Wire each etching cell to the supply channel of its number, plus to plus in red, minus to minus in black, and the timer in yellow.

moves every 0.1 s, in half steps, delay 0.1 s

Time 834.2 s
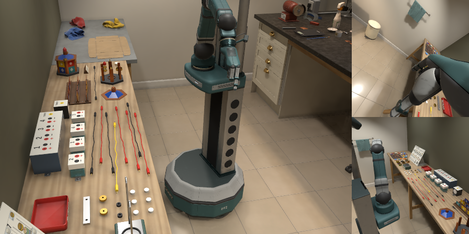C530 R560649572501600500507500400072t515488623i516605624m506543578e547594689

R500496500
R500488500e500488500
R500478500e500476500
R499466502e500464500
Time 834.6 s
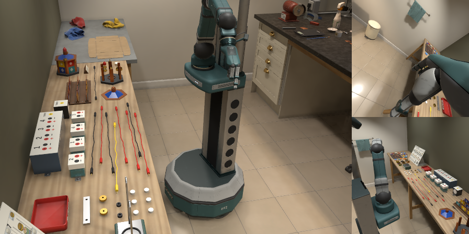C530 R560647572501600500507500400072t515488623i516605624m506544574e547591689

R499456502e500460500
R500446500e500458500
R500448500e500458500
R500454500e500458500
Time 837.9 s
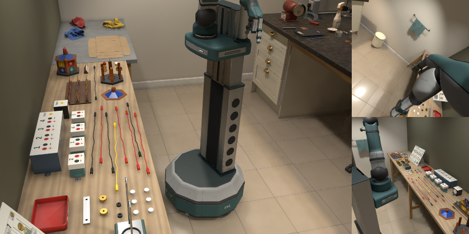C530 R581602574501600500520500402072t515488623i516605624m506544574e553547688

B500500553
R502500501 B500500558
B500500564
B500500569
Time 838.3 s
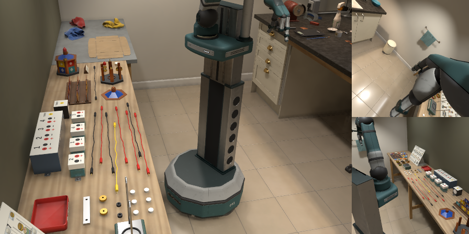C530 R608602580501600500536500407072t515488623i516605624m506544574e561547688

B500500572
B500500576
B500500579
B500500582
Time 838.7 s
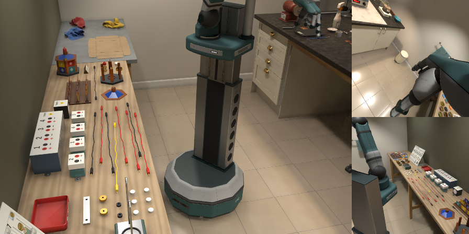C530 R641602595501600501556500417072t515488623i516605624m506544574e571547690

B500500584
B500500585
B500500587
B500500587
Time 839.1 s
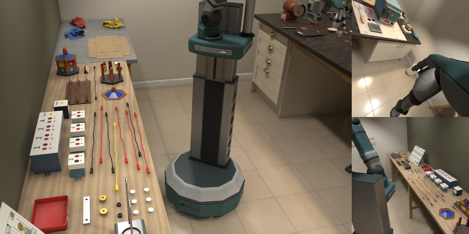C530 R673602620500600501575500433072t515488623i516605624m506544574e582547694

R500500503 B500500588
B500500587
B500500586
R500498500 B500500584
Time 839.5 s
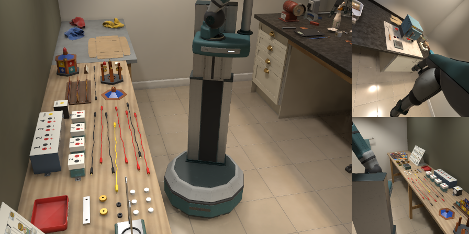C530 R698602653500600501589500455072t515488623i516605624m506544574e591547701

B500500583
B500500580
B500500577
B500500573
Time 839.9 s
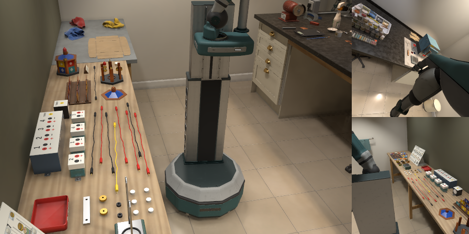C530 R713602688500600501597500477072t515488623i516605624m506544574e598547710

B500500570
B500500565
R498500499 B500500560
B500500555
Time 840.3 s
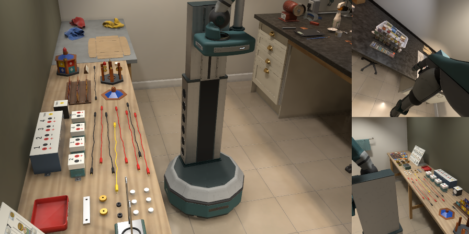C530 R719602719500600501600500496072t515488623i516605624m506544574e601547718

B500500550
B500500544
B500500538
B500500532
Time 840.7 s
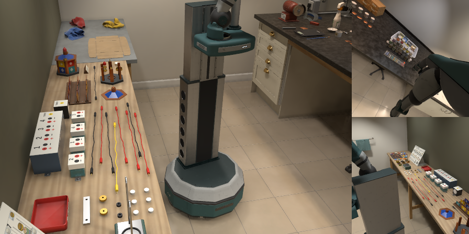C530 R720602740500600501600500510072t515488623i516605624m506544574e603547724

B500500525
R500498497 B500500518
B500500511
R500500497 B500500505
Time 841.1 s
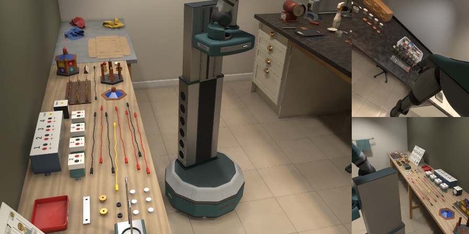C530 R719602749500600501599500515072t515488623i516605624m506544574e604547727

hold
hold
hold
B501500498
B505500493
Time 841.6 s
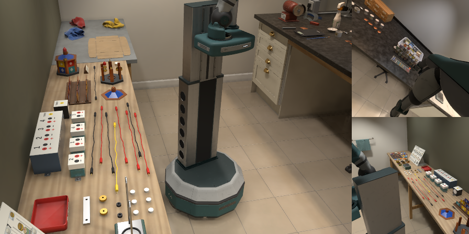C530 R719602749500600501599500515072t515488623i516605624m506544574e604547727

B512500484
B519500474
R502500491 B526499465
B532499456
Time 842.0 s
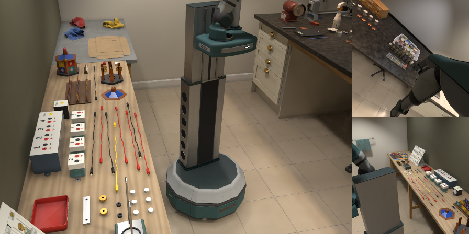C530 R723602732500600500600500509072t515488623i516605624m506544574e606547717

R500500497 B537498449
B542498442
R500500497 B547497436
B552497431
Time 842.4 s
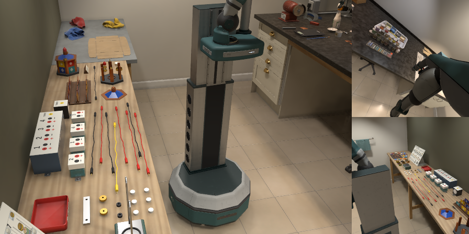C530 R728602689500600500600500492072t515488623i516605624m506544574e610547693

B555496426
R498498496 B558496422
B559495418
R497500498 B561495418
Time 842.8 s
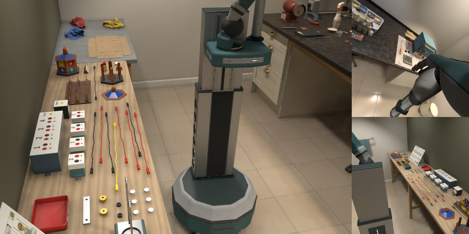C530 R723602628500600500595500469072t515488623i516605624m506544574e610547660

B562495417
B561495419
B560495418
B558495422
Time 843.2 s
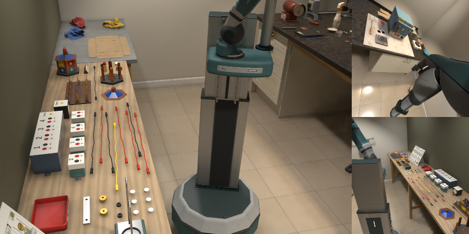C530 R702602567500600501584500447072t515488623i516605624m506544574e600547626

B556496425
B553496430
B549496434
R499498502 B545497440
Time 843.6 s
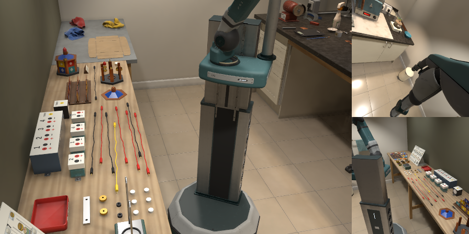C530 R672602519500600501571500430072t515488623i516605624m506544574e585547599

B540497448
B534498456
R500500503 B528498463
R502500504 B521498472
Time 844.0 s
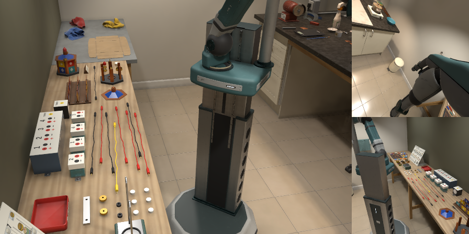C530 R647602491500600501560500420072t515488623i516605624m506544574e572547582

B515499480
R502498504 B508499490
hold
R502498504
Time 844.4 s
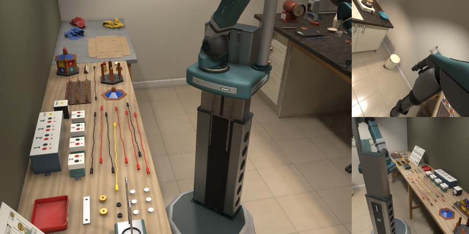C530 R640602485500600501558500418072t515488623i516605624m506544574e569547578

hold
hold
hold
hold
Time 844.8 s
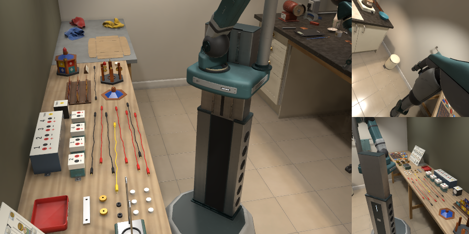C530 R640602485500600500558500418072t515488623i516605624m506544574e568547579

hold
R500500500
hold
hold
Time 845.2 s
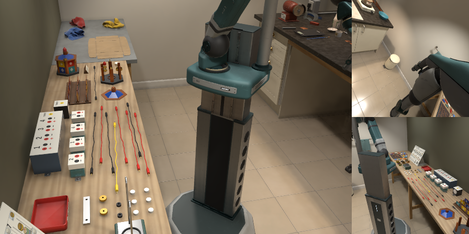C530 R640602485500600500557500418072t515488623i516605624m506544574e568547579

R469512471497504500500t500504501i499496501
R436526442494510501500t500512501i499489501
R418534430493512502500t500512501i500489501
R414534432493512502500t500512499i500487496
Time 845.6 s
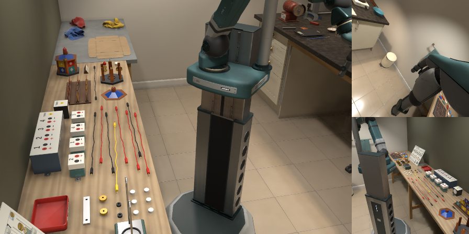C530 R630606475500600497553498415057t515498624i515595625m506544574e566547576

R412532438493512502500t500510494i500487489
R409532441492512504500t500512487i501486483
R405534446494510505500t500511484i501489486
R403534449494512505500t500510488i501490493
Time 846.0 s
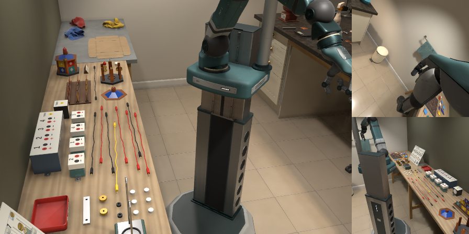C530 R611614463497600493546495411033t516513613i516577609m506544574e562549571

R402532451494512505500t501512493i501490498
R400532457494512505500t501510497i501489500
R397532460494512505500t502511499i501495500
R397532464494512505500t501503500i500500499
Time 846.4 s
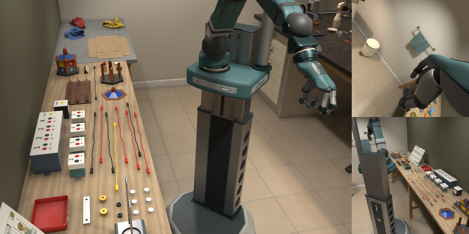C530 R591621453493599489538493408015t517525606i517566608m506544574e558550567

R396532469494512505500t500502499i501495498m500500499
R393530472494512505500t500499500i500498500m500500501
R391530478495512506500t500502500m500500501
R392530481495512506500t500503499i500497499m500500499
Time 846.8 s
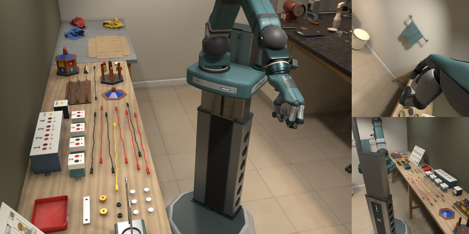C530 R569627447488598486530490405012t517527606i518564607m506543575e552551564

R391532485495512506500t501512495i502488495m500500497
R390532489495512506500t500503499i500497499m500500499
R391530495495512506500t500499501i499504502m500500501
R390530499495512506500t500495503
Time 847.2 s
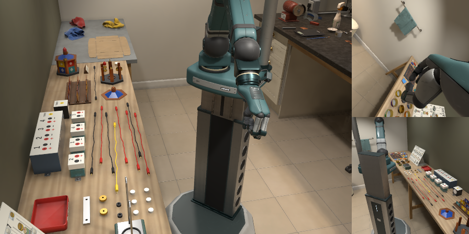C530 R547634445483597484522488403004t517533605i518560606m506543573e546552562

R390530502497512508500
R391530505497512508500
R392530511497512508500
R390528517497512508500
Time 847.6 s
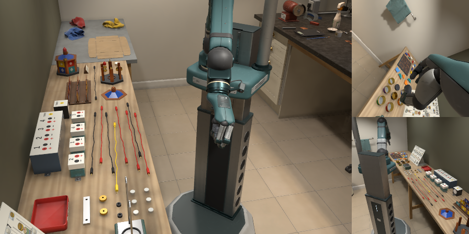C530 R524640445477596483514486402010t518530606i518565608m506543574e539554560

R391528521497512508500
R393530525497512508500
R394528527497512508500
R393528532498512509500
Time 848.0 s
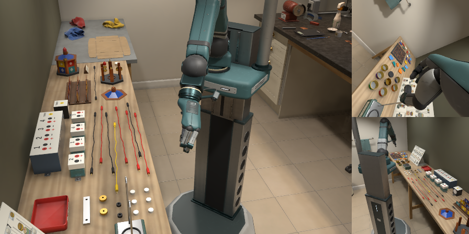C530 R502646450470594484506485401010t518530606i518565608m506543574e532555560

R395528536498512509500
R397528540498514509500
R399528544500514507500
R408524545500512507500
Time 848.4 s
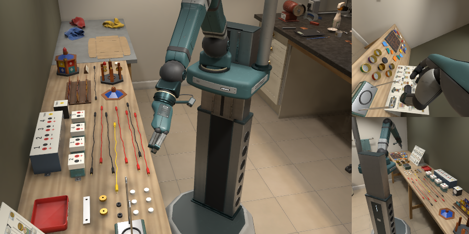C530 R481652458464592486498484401010t518530606i518565608m506543574e525557560

R440514530498508506500
R475506513
hold
hold
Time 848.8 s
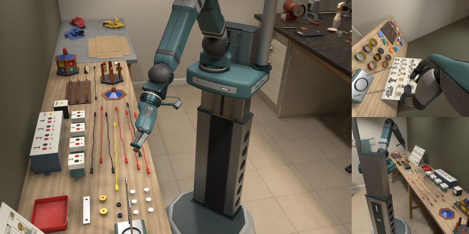C530 R473654462461591486495483402010t518530606i518565608m506543574e522557561

hold
hold
hold
R500498500
hold
